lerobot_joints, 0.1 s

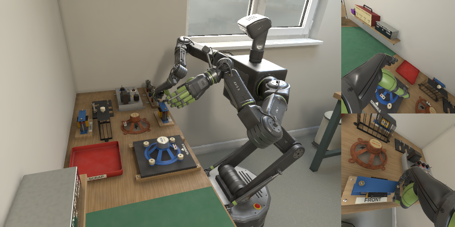R joints 112 48 -118 125 59 -81 106, 457 -214 89, -1 -1 -100, 91 -42 -1, 7, tips 17 32 106, 18 63 108, 6 44 74, -10 41 65, -21 39 59. L joints 81 48 -50 131 43 -103 133, 498 173 322, 66 -51 -56, -61 -79 1, 96, tips 15 12 123, 21 -106 124, 4 -106 125, -13 -107 122, -28 -104 102. Torso joints 317. Base. Camera 751 971 698, -25 -84 -49, -96 28 2
{"right_j1.pos": 111.9, "right_j2.pos": 48.1, "right_j3.pos": -117.8, "right_j4.pos": 124.7, "right_j5.pos": 59.2, "right_j6.pos": -80.8, "right_j7.pos": 105.6, "right_grip.pos": 7, "right_thumb_x.pos": 17.1, "right_thumb_y.pos": 31.7, "right_thumb_z.pos": 106.5, "right_index_x.pos": 17.7, "right_index_y.pos": 63.0, "right_index_z.pos": 107.9, "right_middle_x.pos": 6.4, "right_middle_y.pos": 43.7, "right_middle_z.pos": 73.8, "right_ring_x.pos": -9.8, "right_ring_y.pos": 41.0, "right_ring_z.pos": 65.0, "right_little_x.pos": -21.4, "right_little_y.pos": 39.5, "right_little_z.pos": 58.9, "left_j1.pos": 81.3, "left_j2.pos": 48.3, "left_j3.pos": -49.9, "left_j4.pos": 131.4, "left_j5.pos": 42.6, "left_j6.pos": -102.9, "left_j7.pos": 132.6, "left_grip.pos": 100, "left_thumb_x.pos": 15.0, "left_thumb_y.pos": 12.0, "left_thumb_z.pos": 123.1, "left_index_x.pos": 21.1, "left_index_y.pos": -105.6, "left_index_z.pos": 124.2, "left_middle_x.pos": 4.0, "left_middle_y.pos": -106.2, "left_middle_z.pos": 125.3, "left_ring_x.pos": -12.6, "left_ring_y.pos": -106.9, "left_ring_z.pos": 121.5, "left_little_x.pos": -28.2, "left_little_y.pos": -104.4, "left_little_z.pos": 102.2, "t1.pos": 317.0, "forward.pos": 0.0, "left.pos": 0.0, "turn_left.pos": 0.0}

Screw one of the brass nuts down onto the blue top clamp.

{"right_j1.pos": 113.4, "right_j2.pos": 57.9, "right_j3.pos": -119.8, "right_j4.pos": 125.6, "right_j5.pos": 57.6, "right_j6.pos": -61.6, "right_j7.pos": 76.5, "right_grip.pos": 7, "right_thumb_x.pos": 16.7, "right_thumb_y.pos": 31.7, "right_thumb_z.pos": 105.9, "right_index_x.pos": 17.4, "right_index_y.pos": 63.0, "right_index_z.pos": 108.2, "right_middle_x.pos": 6.3, "right_middle_y.pos": 44.0, "right_middle_z.pos": 74.1, "right_ring_x.pos": -9.8, "right_ring_y.pos": 40.1, "right_ring_z.pos": 65.3, "right_little_x.pos": -21.4, "right_little_y.pos": 39.4, "right_little_z.pos": 59.7, "left_j1.pos": 81.2, "left_j2.pos": 48.2, "left_j3.pos": -50.0, "left_j4.pos": 131.3, "left_j5.pos": 42.4, "left_j6.pos": -102.8, "left_j7.pos": 132.6, "left_grip.pos": 100, "left_thumb_x.pos": 15.0, "left_thumb_y.pos": 11.9, "left_thumb_z.pos": 123.1, "left_index_x.pos": 21.1, "left_index_y.pos": -105.6, "left_index_z.pos": 124.2, "left_middle_x.pos": 4.0, "left_middle_y.pos": -106.2, "left_middle_z.pos": 125.3, "left_ring_x.pos": -12.6, "left_ring_y.pos": -106.9, "left_ring_z.pos": 121.5, "left_little_x.pos": -28.2, "left_little_y.pos": -104.4, "left_little_z.pos": 102.2, "t1.pos": 317.5, "forward.pos": -0.1, "left.pos": 0.0, "turn_left.pos": 0.0}
